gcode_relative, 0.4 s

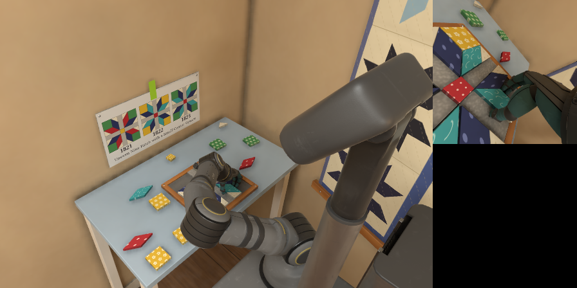R 397 -122 847, -1 1 -100, 1 -100 -1, 46, tips 13 9 105, 18 68 105, 4 69 106. Base. Camera -133 481 1691, 55 -55 -63, -70 -71 1

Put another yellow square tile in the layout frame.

G91 G1 X-0.6 Y2.2 Z8.8 A0.0 B0.0 C0.0 S47.3
M100 (thumb) -1.0 0.7 -0.2
M100 (index) 0.0 1.9 0.0
M100 (middle) 0.0 1.4 0.0
